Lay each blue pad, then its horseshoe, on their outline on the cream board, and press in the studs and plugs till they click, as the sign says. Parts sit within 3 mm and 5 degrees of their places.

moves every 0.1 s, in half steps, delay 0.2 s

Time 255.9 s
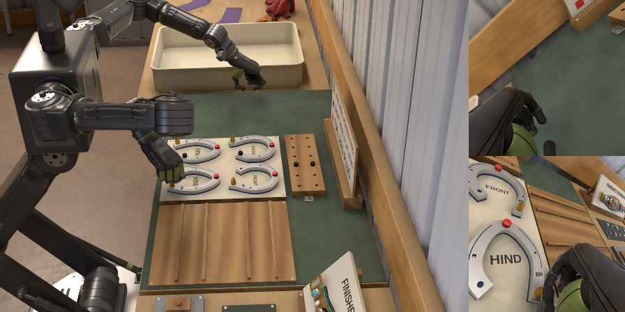C533 R447757624501600498579498438000t518540603i520551604m506543569r490540561l479539555e460681579 L502753752500600499400500497014t517473606i517433608m506457574r490460566l479461559e410684779

R497504494t500500504i500500504m500500507r500500506l500499505
R497504494t500501503l500499506
Rt500502502
Ri499500501
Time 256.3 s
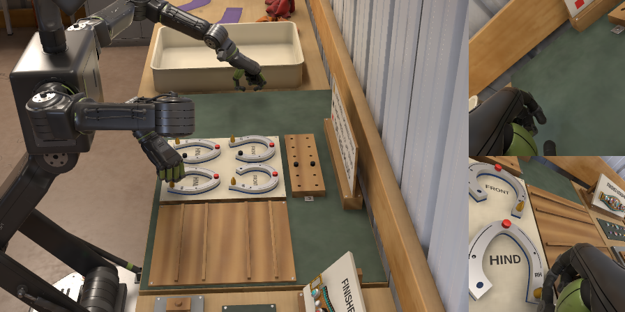C533 R447756624500600498578499438000t518540605i520551607m506543573r490540564l479539558e460681579 L503754752500600499400500497014t517473606i517433608m506457574r490460566l479461559e410685780

Rt500503501
Rt500502499i500497499
R498498498500500500500t502513492i503487492m500500497r500500498l500500498
Rt504521484i505480484r500500497
R498500498t505525480i506477480m500500497r500500497l501500497
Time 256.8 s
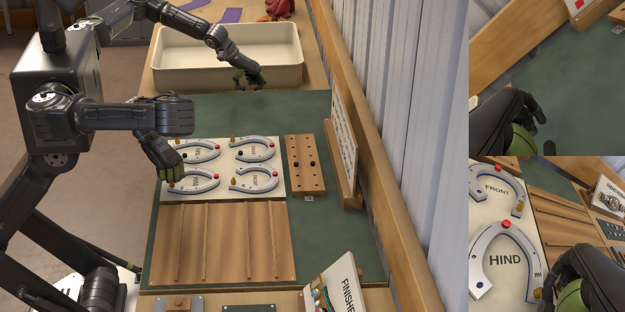C533 R447756624500600498578499438000t518540605i519551607m506543574r490540566l479539560e460680579 L503754752500600499400500497014t517473606i517433608m506457574r490460566l479461559e410685780

Rm500500497r500500497
Rm500500497r500500497l501501497
Rt505526479l500500498
Rt504522483i505481484
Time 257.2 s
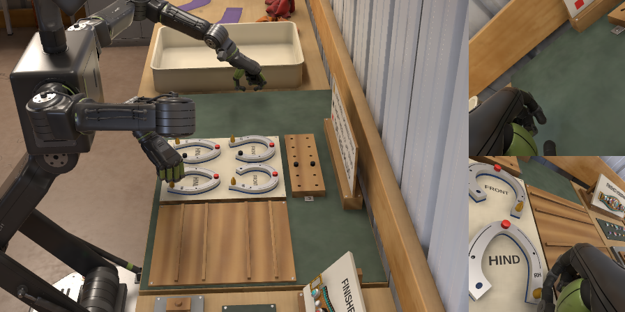C533 R447756624500600498578499438000t518541606i519550607m507544570r490540562l479539556e460681579 L503754752500600499400500497014t517473606i517433608m506457574r490460566l479461559e410685780

R498498498t502509493i502494493m500500502r500500502l500500502
Rt500493500i499510500m500499504r500500504l500499503
Rt500487502i499515501l500500502
R498496500m500500502r500501503l500500502
Rt500493501i499507502m500501502r500500502
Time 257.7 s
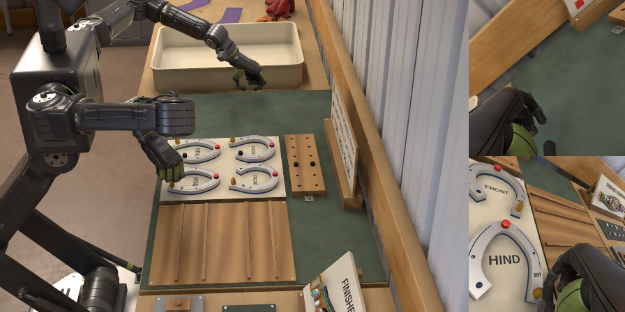C533 R447756624500600498578499438000t518539605i519555606m507543572r490540563l479539557e460680579 L503754752500600499400500497014t517473606i517433608m506457574r490460566l479461559e410685780

R498494498l500500502
R498492496500500502500
Ri500499500
R498498496t500501500
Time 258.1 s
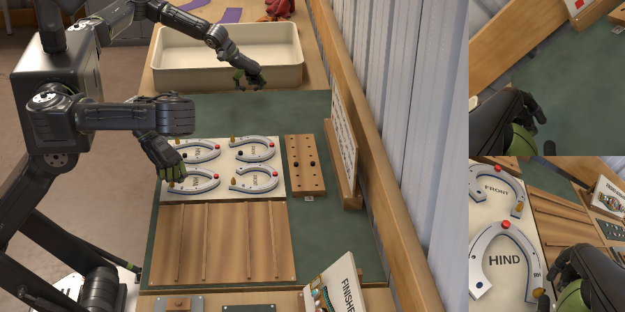C533 R447755624500600498578499438010t518529607i518565608m507544574r490540566l478539559e460680579 L503754752500600499400500497014t517473606i517433608m506457574r490460566l479461559e410685780

hold
R498498498
Rt500499500i500501500
R512496503500498500500t499497500i499502500
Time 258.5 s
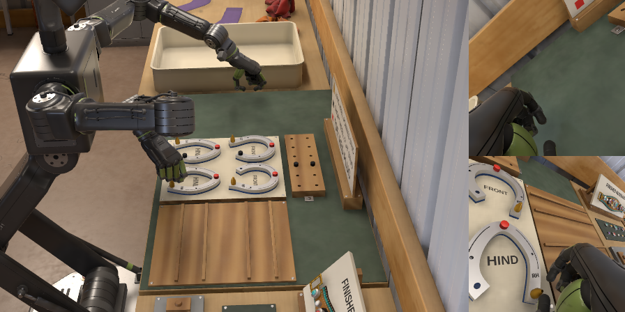C533 R447755623499600498578499438009t518530607i518564608m507544574r490540566l478539559e460680579 L503754752500600499400500497014t517473606i517433608m506457574r490460566l479461559e410685780

R531494507500496500500
R557492516500492498500i500501499
R578494522502490498500
R592494525502488500500e493482487
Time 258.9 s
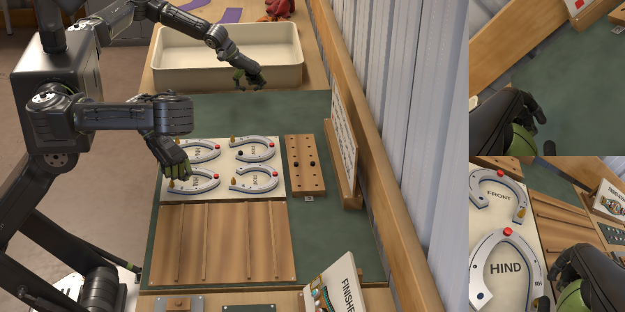C533 R454754625499600497580499441013t517527607i517566608m507544574r490540566l478539559e459678577 L503754752500600499400500497014t517473606i517433608m506457574r490460566l479461559e410685780

R596496527502488500500e496484498
R598496528500488498500e501492508
R598496528500486498500e503498510
R598498528502486498500e504504517
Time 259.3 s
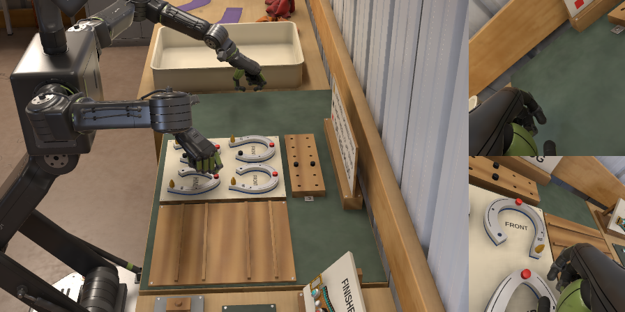C533 R475753632499600498585500448013t517527607i518566607m507544574r490540566l478539559e459675576 L503754752500600499400500497014t517473606i517433608m506457574r490460566l479461559e410685780

R598500528502486498500e506508521
R598498530502486498500e507508527
R598498528502488498500e507510529
R598498530502488498500e508514537
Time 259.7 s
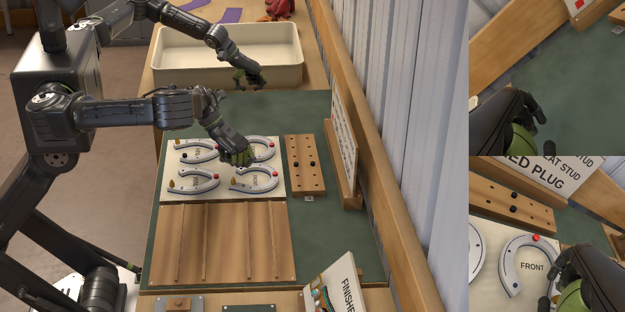C533 R497754638499600499590500457013t517527607i518566607m507544574r490540566l478539559e460676580 L503754752500600499400500497014t517473606i517433608m506457574r490460566l479461559e410684780

R598498530502486498500
R596498529502486498500
R594500527500488498500
R582508524500490498500
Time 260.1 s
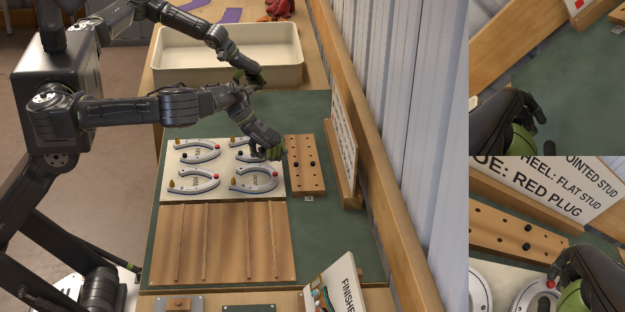C533 R519753645499600500594501466013t517527607i518566607m507544574r490540566l478539559e462680588 L503754752500600499400500497014t517473606i517433608m506457574r490460566l479461559e410685780

R566516521502492498500
R543526514502494498500
R516534506e498524524
R500528500
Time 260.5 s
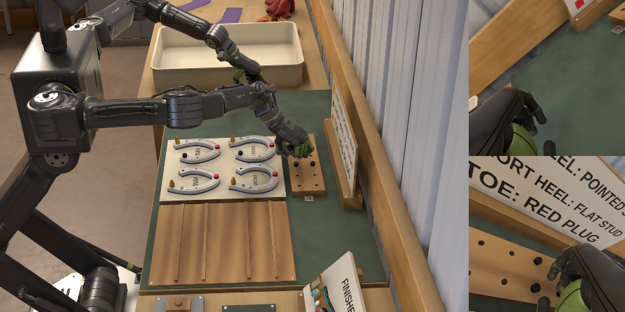C533 R534757650499600500596501472013t517527607i518566607m507544574r490540566l478539559e462687599 L503754752500600499400500497014t517473606i517433608m506457574r490460566l479461559e410685780

R496512500
hold
hold
hold
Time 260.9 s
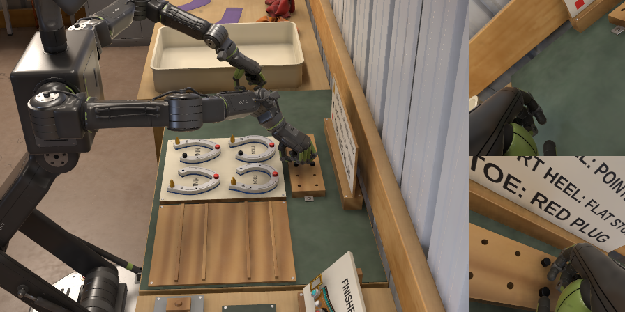C533 R534761650500600500596500472013t517527607i518566607m507544574r490540566l478539559e462689600 L503754752500600499400500497014t517473606i517433608m506457574r490460566l479461559e410684780

hold
R496506496t500505500i500495501
R496514496
R496510496t501504500i501495500
Rt501502500i501494500
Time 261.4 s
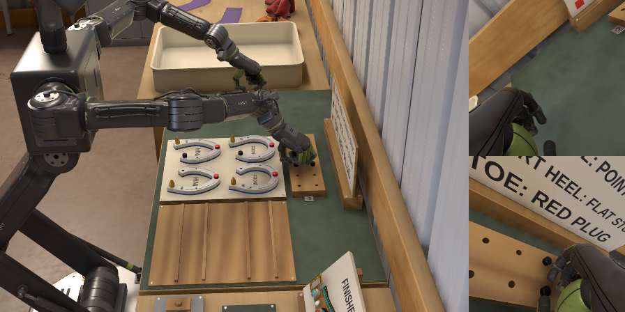C533 R534763650500600500596500472008t517530607i518563608m507544574r490540566l478539559e462690600 L503754752500600499400500497014t517473606i517433608m506457574r490460566l479461559e410684780

Ri501495500
Rt500502500i500495500
R498498498t500501498i500497498
Rt501508495i502492494m500500498r500501498l501500498
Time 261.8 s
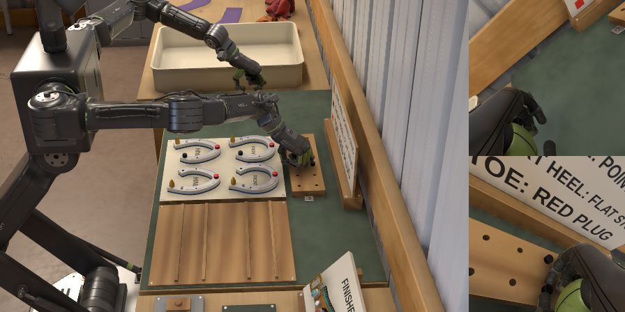C533 R534763650500600500596500472004t518532607i519558609m507544574r490540566l478539559e462690600 L503754752500600499400500497014t517473606i517433608m506457574r490460566l479461559e410684780

Rt502514492i503487491m500500497r500500497
Rt502515492i503486491m500500497l501501497
R498492498t501516491i503484490m500500497r500500497
R498484498i504483490m500500497r500500497l500500498
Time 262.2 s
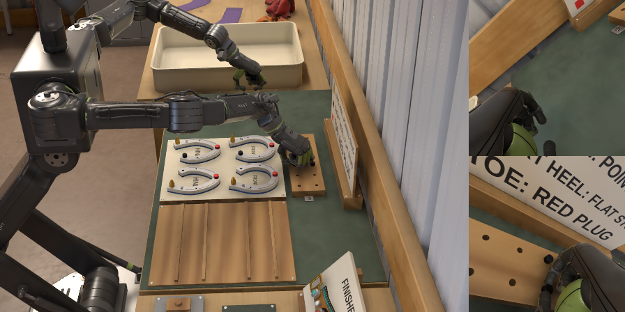C533 R534763649500600500596500472002t519533606i518557608m507544571r491540563l479539557e462690600 L503754752500600499400500497014t517473606i517433608m506457574r490460566l479461559e410684780

R496468498t501516491m500500497l500500498
R486454497m500500497r500500497l500500498
R456452496
R424460495500498500500m500500497r499501497l500501498e497454453
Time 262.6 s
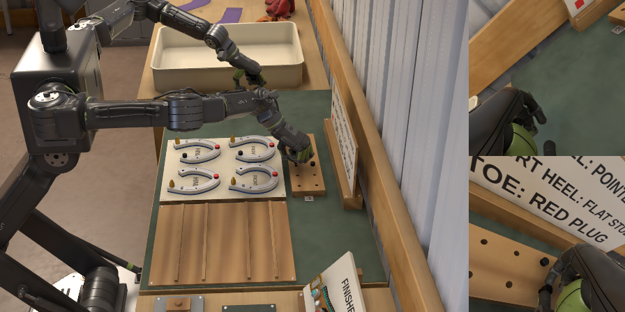C533 R533757649500600500596500472002t519533607i518557609m507544568r491540560l479540554e462687598 L503754752500600499400500497014t517473606i517433608m506457574r490460566l479461559e410684780

R402476492e495458453
R393488489500498500500m500500497l500501498e492466455
R390494491e492472461
R388500491500498502500i504483488m500501498r500501499l500501499e493482469
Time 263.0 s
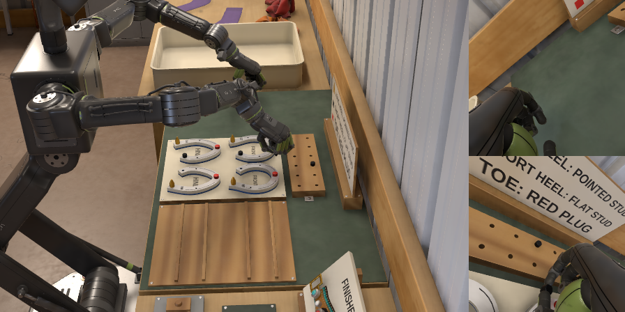C533 R514751648501600500596499473002t519533607i518557609m507544564r490541557l478541552e461677587 L503754752500600499400500497014t517473606i517433608m506457574r490460566l479461559e409685780

R388500491e494486477
R386500493500498502500e496488483
R386500493r500502499e499494494
R386500493500498502500e500496502
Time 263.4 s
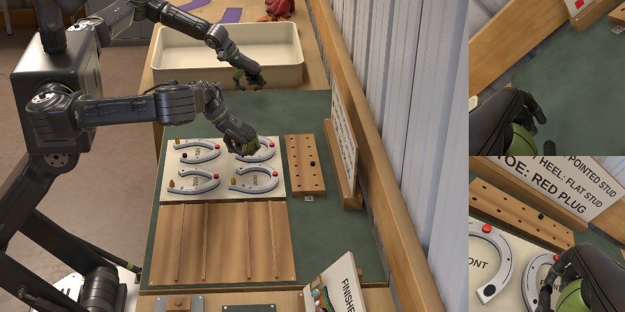C533 R490751647501600500597499475002t519533607i518557609m507545563r490542557l478542551e460674581 L503754752500600499400500497014t517473606i517433608m506457574r490460566l479461559e410685780

R388500493e501496512
R388502493500498502500e504502518
R394504494500498502500e508508525
R408508493500498502500e507514533
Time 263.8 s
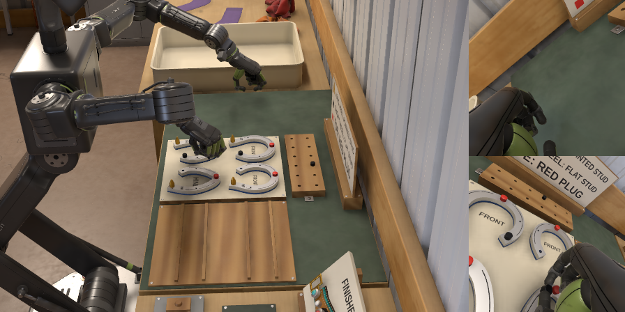C533 R466751645501600500597499476002t519533607i518557609m507545563r490543556l478542551e460673583 L503754752500600499400500497014t517473606i517433608m506457574r490460566l479461559e410685780

R442524494
R478536498
R494526499
R498508498
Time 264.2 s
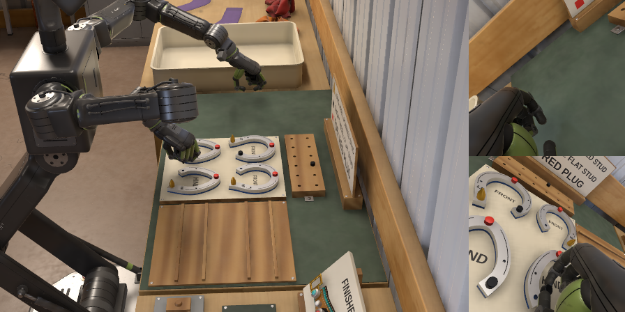C533 R454756644500600500597500477002t519533607i518557609m507545562r490543556l478542551e461678588 L503754752500600499400500497014t517473606i517433608m506457574r490460566l479461559e410684780

hold
hold
R496502496494500497500
R496506496488500495500
R498506498
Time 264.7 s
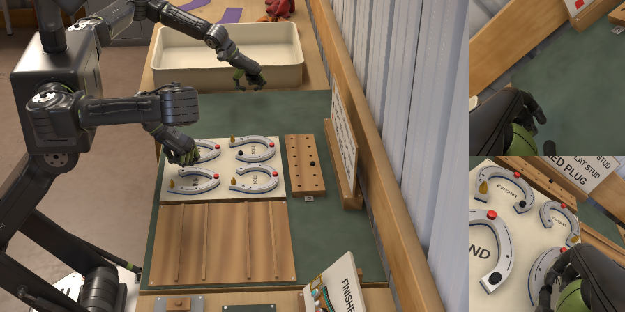C533 R454757644500600500597500477002t519533607i518557609m507545562r490543556l478542551e462679589 L503754752500600499400500497014t517473606i517433608m506457574r490460566l479461559e410684780

R498504498496500500500
R498506496t500516491
R498508496
R498504498
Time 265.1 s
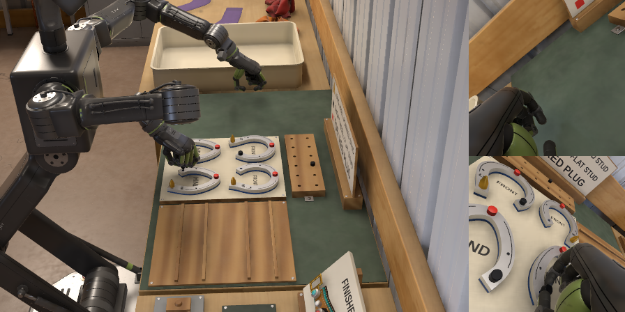C533 R454759644502600494597497477002t519533607i518557609m507545562r490543556l478542551e462680592 L503754752500600499400500497014t517473606i517433608m506457574r490460566l479461559e410684780

hold
hold
hold
R498502500t500512493i503487491
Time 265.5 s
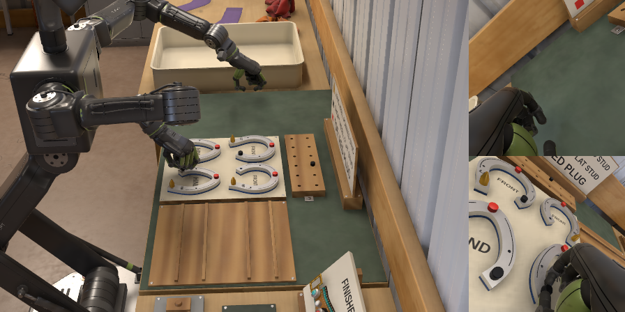C533 R454760644502600494597497477002t518533607i518557609m507545562r490543556l478542551e462680592 L503754752500600499400500497014t517473606i517433608m506457574r490460566l479461559e410684780

R498504500t500504498i501495497
Rt500499500i500501500
Rt500496500i500503500
Rt500494501i499505500
R498494498
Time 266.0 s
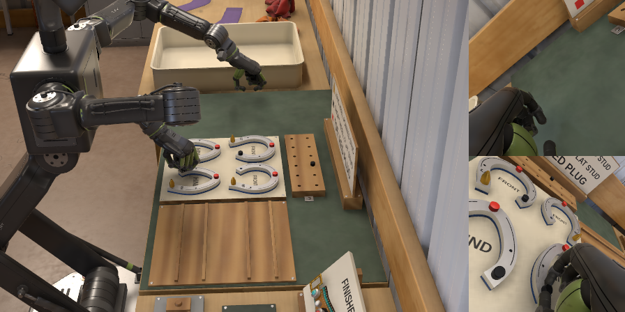C533 R454761644502600494597497477004t518533607i518558609m507545562r490543556l478542551e462681593 L503754752500600499400500497014t517473606i517433608m506457574r490460566l479461559e410684780

R498486498t500500499i500504500m500499503r500498502l500499502
R498480498t500502499i500502499m500499506r500499504
R498484498r500497504l501498505
Rm500500506r500499505l500499504
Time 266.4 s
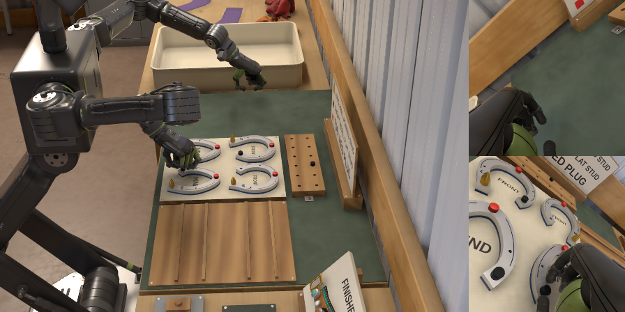C533 R453759644502600494597497477010t518528607i518563609m507544564r490542557l478541552e462680592 L503754752500600499400500497014t517473606i517433608m506457574r490460566l479461559e410684780

Rt499501500m499500506r500500504l500500503
Rr500500504l500500502
Rt499505500i500495500m500500503r500500504l501499503
Rt500505500
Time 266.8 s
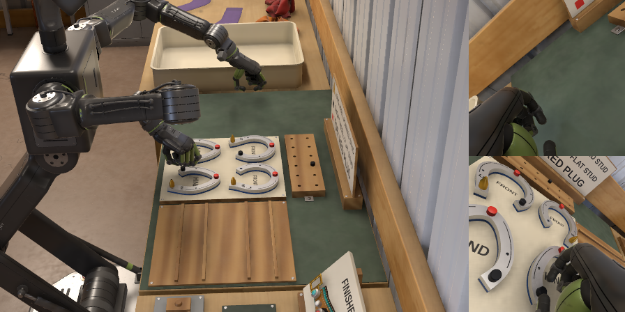C533 R453758644502600494597497477009t518530606i518564608m506543572r490541563l478540557e462679592 L503754752500600499400500497014t517473606i517433608m506457574r490460566l479461559e410684780

Rm500500501
Ri501495500
Rt500501500i500495500
Rt500502500i501495500
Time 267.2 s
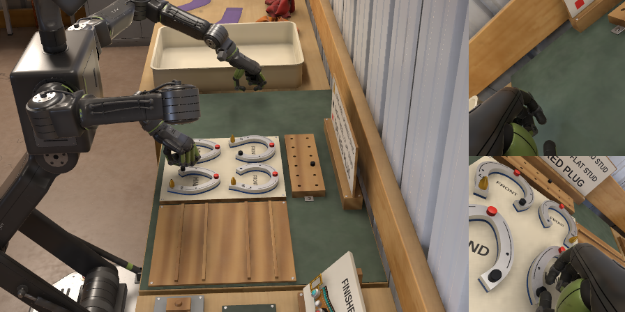C533 R453758644502600494597497477001t517535607i518559608m506543574r490541566l479539560e462679592 L503754752500600499400500497014t517473606i517433608m506457574r490460566l479461559e410684780

Rt500502500i501495500
Rt500503500
Rt500503500
Rt500504500
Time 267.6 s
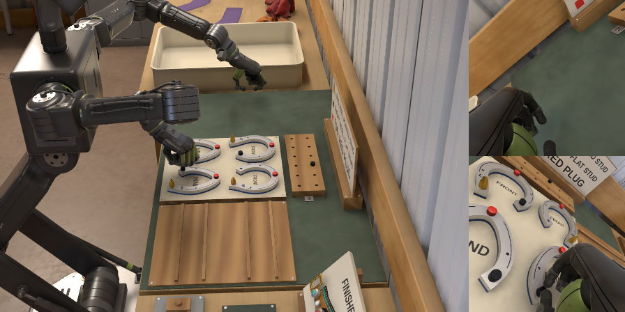C533 R453758644502600494597497477000t517537607i519553608m506543574r490541566l479539560e462679592 L503754752500600499400500497014t517473606i517433608m506457574r490460566l479461559e410684780

R498500500t500505500
R498506498t500502498i500497498e499498508
R500514496t501505496i501494496m500500497r500500497l501500497
R500518496t500502498i500496498
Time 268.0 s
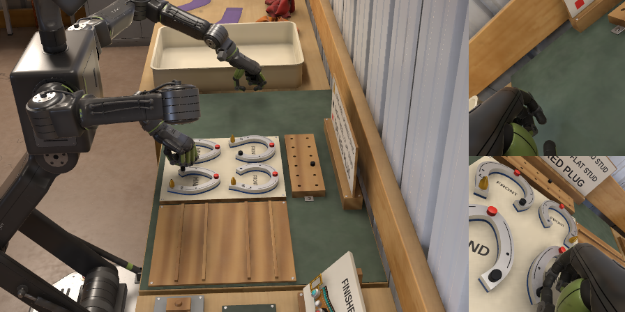C533 R453758644502600494597497477000t517540607i519552609m506543574r490541566l479539560e462679593 L503754752500600499400500497014t517473606i517433608m506457574r490460566l479461559e410685780

R498522498t502511494i502489494m500500497r500500497
R496528498t504521487i504481487m500500497r500500497l500500498
R496534498t506526481i506477481m500500497r500500497l500500498
R496534496t505525482i505477482m500500497r500500497l500500498
